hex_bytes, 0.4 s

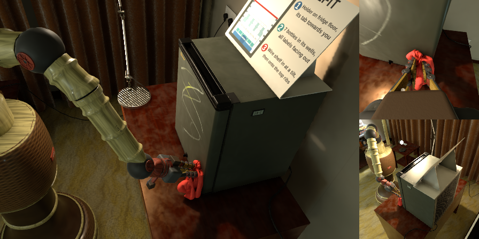R 88 882 641, 63 65 42, 54 1 -84, 15. Base. Camera 1780, 3 69 72, 100 -5 0

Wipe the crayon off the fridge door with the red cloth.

80C8227F9800800800EFB8017FF7FD
